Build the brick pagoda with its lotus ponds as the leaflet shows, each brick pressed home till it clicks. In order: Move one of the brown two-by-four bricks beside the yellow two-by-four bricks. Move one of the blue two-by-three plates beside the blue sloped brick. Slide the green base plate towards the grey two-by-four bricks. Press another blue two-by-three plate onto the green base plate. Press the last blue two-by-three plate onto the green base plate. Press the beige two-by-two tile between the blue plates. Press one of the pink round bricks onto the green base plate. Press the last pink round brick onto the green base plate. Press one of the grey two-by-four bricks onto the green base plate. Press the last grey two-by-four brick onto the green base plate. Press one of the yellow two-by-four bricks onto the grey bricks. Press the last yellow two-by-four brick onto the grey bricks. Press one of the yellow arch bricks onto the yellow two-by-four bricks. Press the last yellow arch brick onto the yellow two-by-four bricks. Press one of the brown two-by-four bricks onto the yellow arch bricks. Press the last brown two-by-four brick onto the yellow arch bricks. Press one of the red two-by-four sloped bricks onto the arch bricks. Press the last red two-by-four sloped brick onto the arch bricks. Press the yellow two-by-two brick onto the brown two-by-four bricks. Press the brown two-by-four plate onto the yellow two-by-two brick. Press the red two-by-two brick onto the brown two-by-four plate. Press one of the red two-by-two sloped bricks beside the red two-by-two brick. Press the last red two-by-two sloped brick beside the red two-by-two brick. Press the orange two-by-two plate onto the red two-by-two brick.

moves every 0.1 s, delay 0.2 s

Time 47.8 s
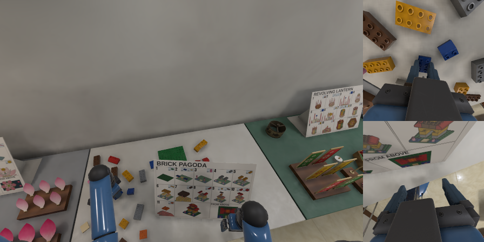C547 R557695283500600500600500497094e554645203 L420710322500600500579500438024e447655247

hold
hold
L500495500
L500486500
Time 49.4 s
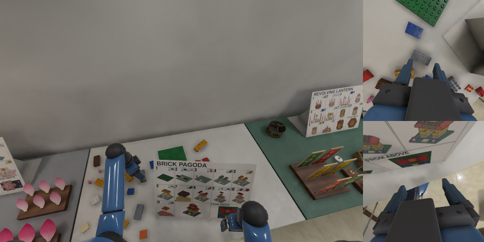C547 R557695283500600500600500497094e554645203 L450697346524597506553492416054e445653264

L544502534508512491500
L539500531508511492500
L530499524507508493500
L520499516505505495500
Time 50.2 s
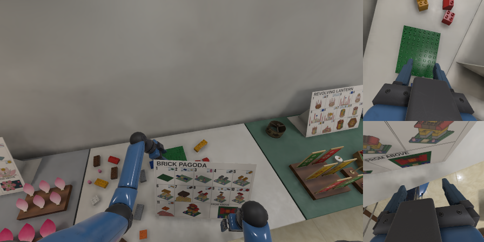C547 R557695283500600500600500497094e554645203 L481698369548587512525500403054e449647282

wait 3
L499499499
hold
L500500500
hold
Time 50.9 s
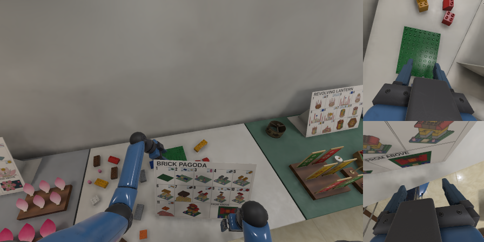C547 R557695283500600500600500497094e554645203 L480698368548587512525500403054e449647281

L500501500
L500506500
L500513501
L500516501
L500516500
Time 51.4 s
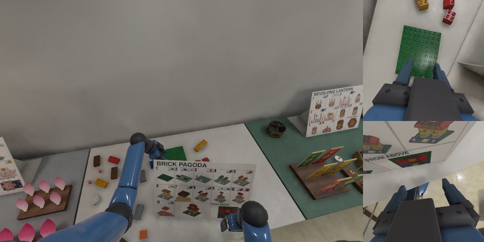C547 R557695283500600500600500497094e554645203 L480700369548587512525500403054e449647282

L500514500
L500511500
L500507500
L500504501
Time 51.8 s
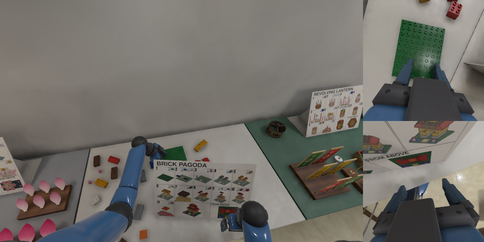C547 R557695283500600500600500497094e554645203 L480707369548587512525500403054e449647282

L498503507
L495503516
L493503525
L492503530
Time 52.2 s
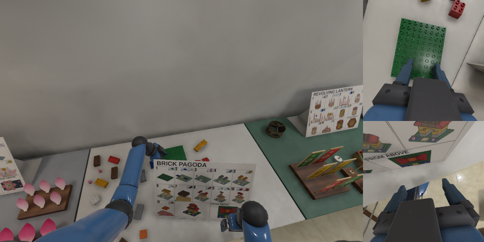C547 R557695283500600500600500497094e554645204 L480708372549586512525500403054e449646285

L490503531
L488503529
L481503520
L473503509
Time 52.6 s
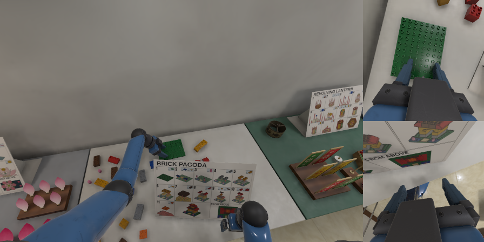C547 R557695283500600500600500497094e554645203 L476708384549586512524500403054e448638298

L469503500
L468503494
L468503492
L468503492
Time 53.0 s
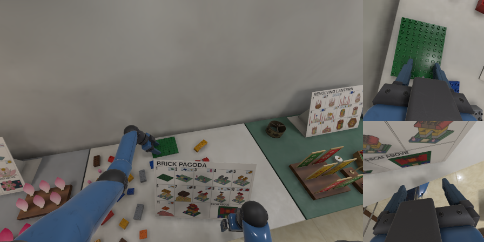C547 R557695283500600500600500497094e554645203 L465708388549586512525500403054e443632305

L468503492
L467503491
L467503490
L468503489
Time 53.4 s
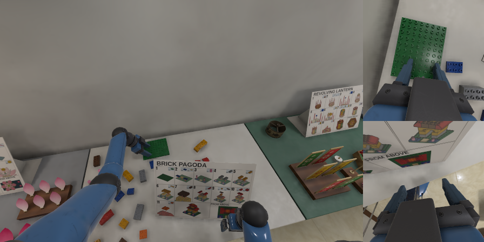C547 R557695283500600500600500497094e554645203 L451708384549586512525500403054e437634302

L468503488
L469503488
L469503487
L470503487
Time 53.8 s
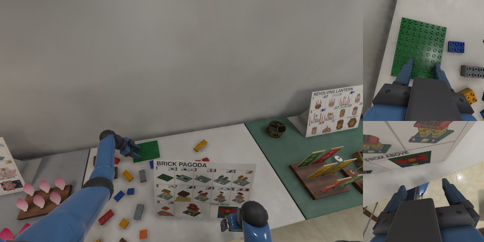C547 R557695283500600500600500497094e554645203 L437708380549586512525500403054e431635300

L477503490
L484503493
L492501496
L497499498
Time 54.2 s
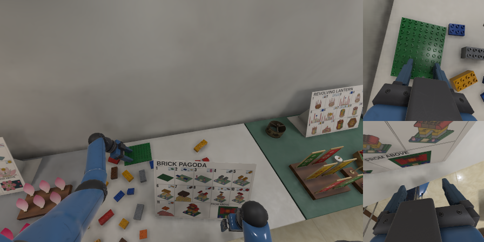C547 R557695283500600500600500497094e554645203 L426708376549586512525500403054e427636297

hold
hold
L500499500
hold
hold
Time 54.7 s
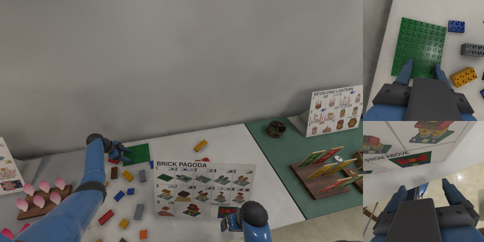C547 R557695283500600500600500497094e554645203 L425708375548587512525500403054e426636296

hold
L500492500500500500474
L501483499499499500500
L506477498496493502500
L513476496491485503500
